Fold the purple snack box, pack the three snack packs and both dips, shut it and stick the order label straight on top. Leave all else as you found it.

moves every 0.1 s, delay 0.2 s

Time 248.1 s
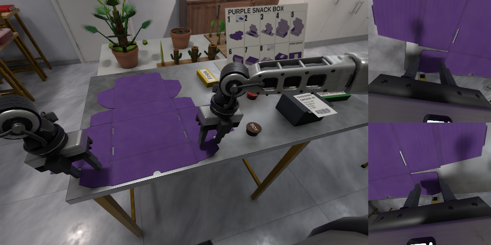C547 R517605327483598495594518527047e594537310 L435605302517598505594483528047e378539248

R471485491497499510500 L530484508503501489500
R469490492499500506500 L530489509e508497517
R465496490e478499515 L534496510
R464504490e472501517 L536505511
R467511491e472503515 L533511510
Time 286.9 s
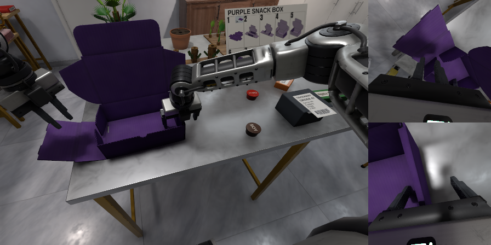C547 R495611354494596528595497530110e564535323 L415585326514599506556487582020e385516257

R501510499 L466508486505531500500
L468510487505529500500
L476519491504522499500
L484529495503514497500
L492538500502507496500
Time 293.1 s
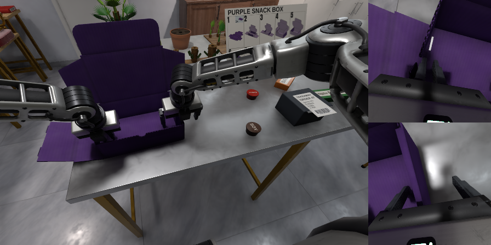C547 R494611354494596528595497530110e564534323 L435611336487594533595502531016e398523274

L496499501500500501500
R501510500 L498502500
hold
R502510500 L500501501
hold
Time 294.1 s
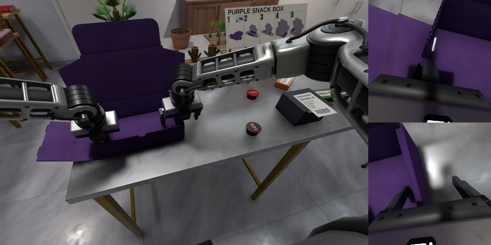C547 R494611354494596527595498531110e564534323 L433611335483594531595507531000e399522275

L500515501500500499514
L500515501500500498507
L500516501500500497509
R500502502500500500500 L497502502499500501506
hold
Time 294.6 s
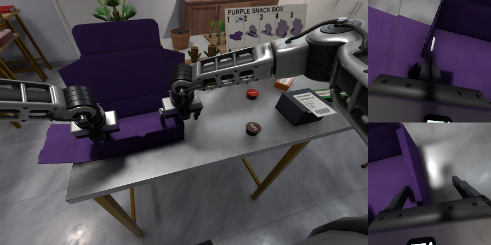C547 R494611354494596527595498531110e563534323 L434611335484593532595505531003e398522274

hold
L500502500
hold
R500503500 L500502500500500500507
R500505500
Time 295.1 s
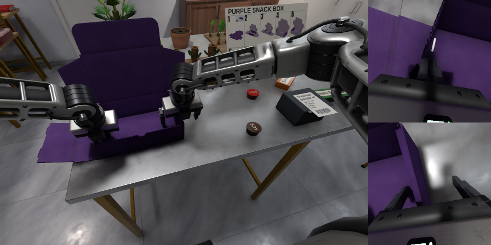C547 R494610354493596527595498531110e564533322 L433610335484594531595506531010e399522274

R500507500 L501500499500500500495
R500509500 L504495498
R501510500 L506486496
R501510500 L508473493
L507465490
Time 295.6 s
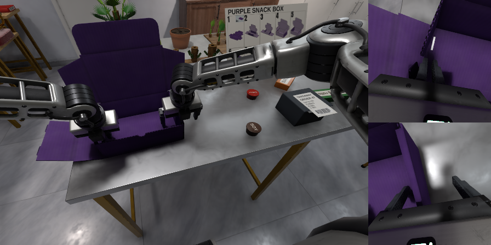C547 R494611354492596527595499531109e564534323 L434609334484593532595506531012e399522274

R501510500 L506461488
L501463488499500498504
L487469488496500493500
L472476489492500489500
L461482490491500487500
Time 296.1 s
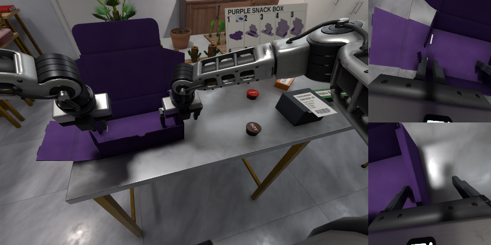C547 R494611354492596527595499531109e564534323 L437592329485594532595505530016e395512268

L456489491491501487500
L452498491492501489500e479510471
L451505491493501492503
L451509491493501493500
L451511490493501494496
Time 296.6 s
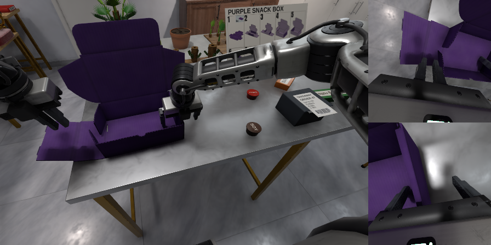C547 R494611354492596527595499531109e564534323 L415583322507598517595488530017e381514251

L451512490494501494500
L457510491495501495500
L474506495497501497500
hold
hold
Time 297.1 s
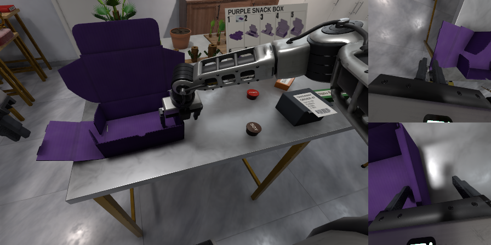C547 R494611354492596527595499531110e564534323 L391588317518598507593480530015e376521243

hold
hold
L522501502498500504496
L544502502497500508493e509487516
L554502502497500510500e514482523
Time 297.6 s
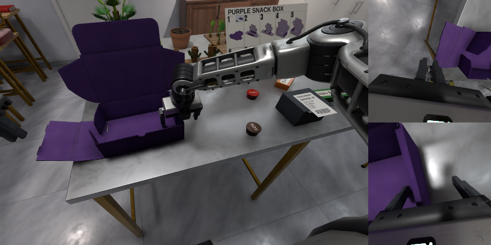C547 R494611354492596527595499531110e564534323 L391588317518598506593481530014e376522242

L552502501497499509500
L548507502497500508500
L542514505497500506500
L533525510498500504500
L525531515499500501504
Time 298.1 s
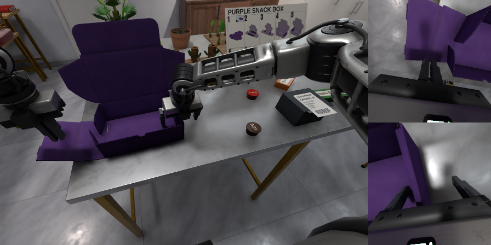C547 R494611354492596527595499531110e564534323 L415589317503600501595497531006e383515254

L523524520500500500504
L524512523500500499497
L524504520
L522503514500500500500
L522503508e516498513
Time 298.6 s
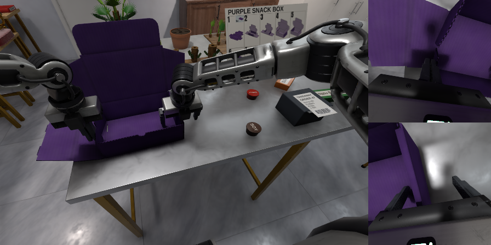C547 R494611354492596527595499531110e564534323 L432600327500600499595500531003e394520270

L524502504
L523502499
L518500495
L498493499
L479485505
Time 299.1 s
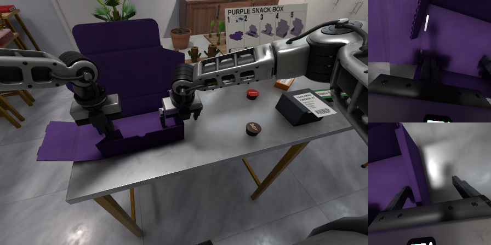C547 R494611354492596527595499531110e564534323 L443601329499600499595501531003e402520276

L471476502
L471471496500500499504
L466475492500500498500
L459485491501500497505
L453495490501500495500e472502468
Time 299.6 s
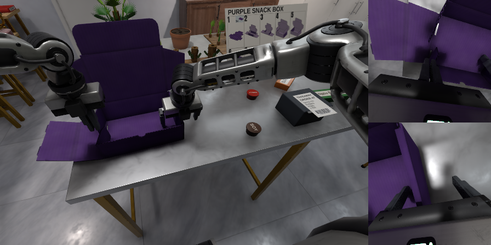C547 R494611354492596527595499531110e564534323 L433590327500600500595500531004e396516271

L449500490501500494503e473506466
L447503490501500493500e476509467
L446503489502500493503
L447503489502500493500
L450503490502500494500
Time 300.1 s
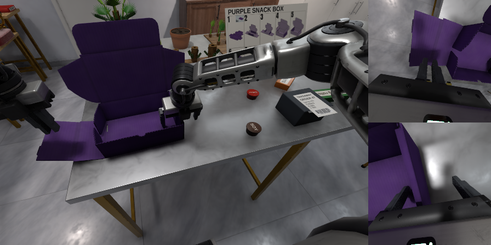C547 R494611354492596527595499531110e564534323 L407587321511599503595489531015e382517254

L469502495
L489501499500500499500
hold
hold
hold
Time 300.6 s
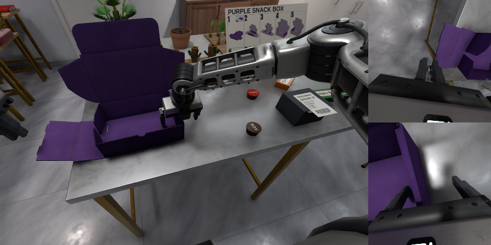C547 R494611354492596527595499531110e564534323 L390588318518598506593481530015e376522244

L500501501
hold
L500500501
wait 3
L499520501500500498500
L499539502501500496500
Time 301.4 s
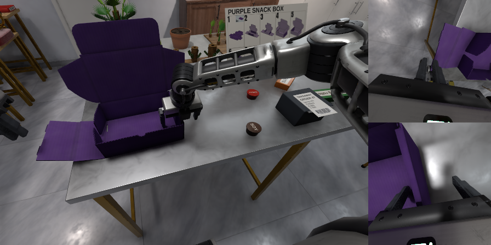C547 R494611354492596527595499531110e564534323 L390588318518598506593481530015e376522244

L499548503501500496500e501518507
L501543504502500496500e502515508
L510526505501500497500e502511505
L517506506501500497510e502503505
L517484507
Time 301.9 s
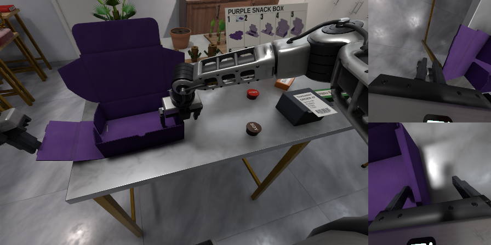C547 R494611354492596527595499531110e564534322 L391606318524597507592475530015e377528246

L513470506500500500522
L510463505
L512463506499500502517
L515466507499500503500
L520469509498500504500
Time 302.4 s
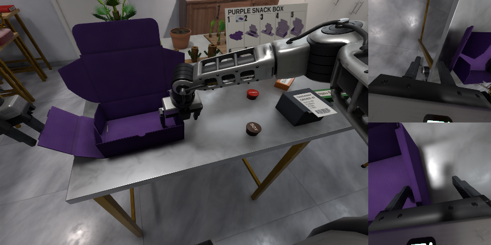C547 R494611354492596527595499531110e564534323 L399594321525596508592474530059e377525247

L526475510498500504500
L533480511498500504500e514482518
L536485512498500504500
L536489512499500504500
L534496512499500504500
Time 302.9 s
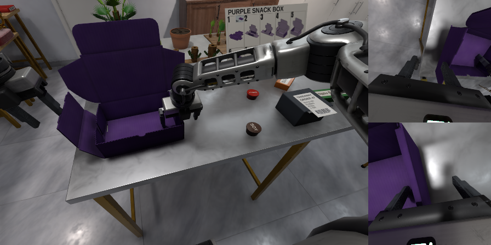C547 R494611354492596527595499531110e564534323 L412580326518598505594482530062e382517253

L531503511
L529511510
L526518509
L523524508
L519528507e512509515
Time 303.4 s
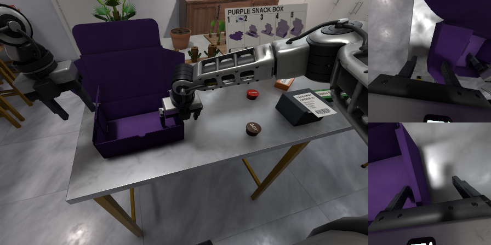C547 R494611354492596527595499531110e564534323 L429581331513599504594486531062e391514264

L515529506e511509513
L512528505500500501496
L509524504503500504500
L505521503505500508496
L501519503509499511500
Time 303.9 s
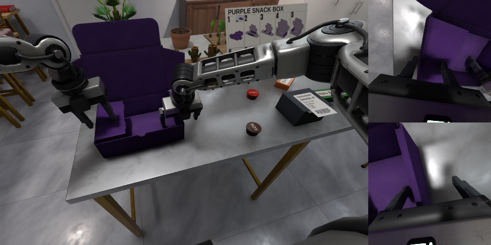C547 R494611354492596527595499531110e564534323 L438594334512599505594487531058e396518271

L499521504512499511492
L497522505513499510500
L497522505512500509490
L495520504509500508500
L495518503506500506486
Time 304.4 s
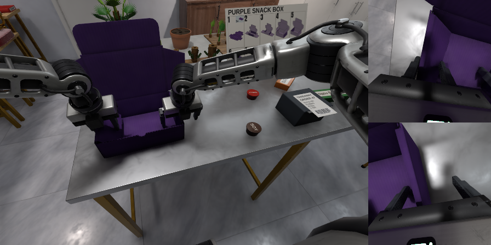C547 R494611354492596527595499531110e564534323 L437603336492597523595500531039e400517274

L494512502503500505500e500508502
L496510500500500504490e499511502
L492510499499499504490
L491511498498499504490
L491513498498499504490
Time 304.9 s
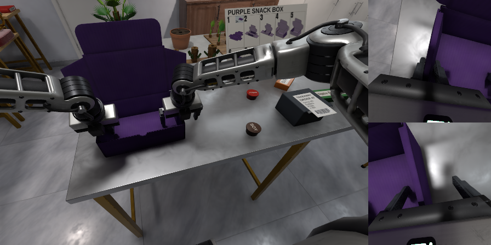C547 R494611354492596527595499531110e564534323 L435606337487594532595503530023e399519274

L493514499498499504491
L495511499498499504493
L497508500498499503494
L497508499498499504495
L496509499497498505495
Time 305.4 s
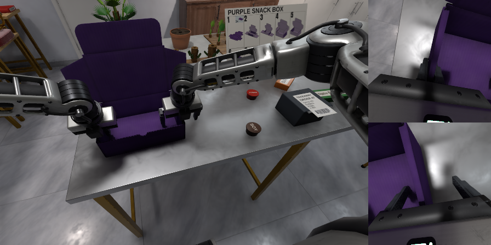C547 R494611354492596527595499531110e564534323 L433608336486594532595504530010e398520274

L496513499497498505500
L496517499
L496521499497498505500
L496525499498498504500e505517507
hold
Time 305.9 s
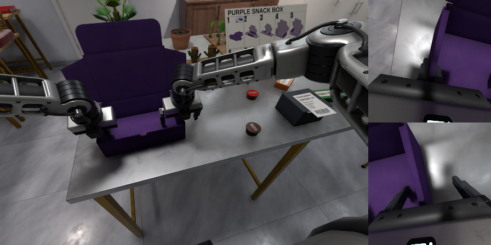C547 R494611354492596527595499531110e564534323 L433608337488594533596502529009e397521274

L496524498497498504504
hold
L497522498496499502508
L497519499497499501500
L497517500500499501515
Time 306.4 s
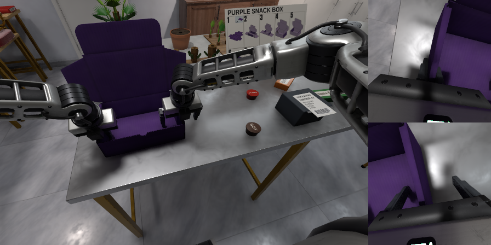C547 R494611354492596527595499531110e564534323 L433610337488593534595501530010e397523273

L497516500501499500507
hold
L496516500
L496516501501499501500
hold
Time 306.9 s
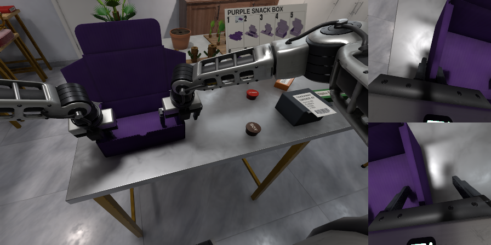C547 R494611354492596527595499531110e564534323 L434611336491594532595499530017e396524273

hold
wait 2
R501490500 L495494501501499502510
R501469500 L495471501501499502520
R500452502 L498451502
R501449499 L499444499502500501507
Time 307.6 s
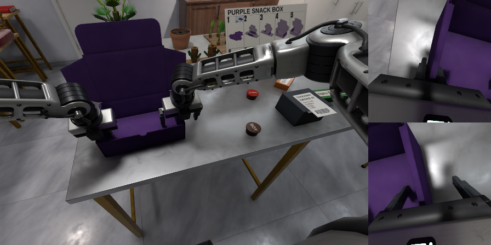C547 R494611354492596526595499531110e564534323 L434611336491595531595499530017e396523272

R503454497499500499500 L497450496500500500500
R506459493498500499500 L493457489498500499500e492477482
R516469482496500499500 L486470473496500499500
R527480471494501499500 L479483457493500498503
R534488462492501498500 L474492447492500498500
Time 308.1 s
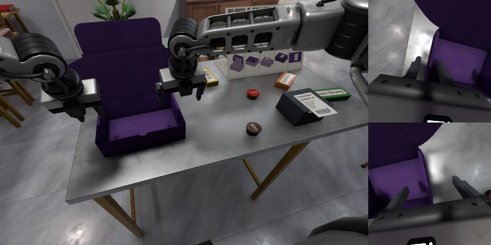C548 R496585352494596526595498531110e568522320 L432584333490595531595500531044e392510264

R538492457491501497500e534494485 L471495444491500498500
R539494456490501497500e537495482 L471496442490500497500
R540494456490501498500 L471495442490500497500
R540494455489501497500 L471495442490500497500
R537494458490500497500 L471495442490501498503
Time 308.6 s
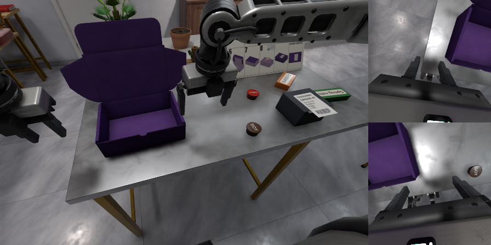C548 R513578333497599513595499530110e586518313 L419578307494598518595500530047e379510241

R523497473494500498500 L471496442490501498500
L473496446491500498500
L483498466494500498500
L493500488
hold
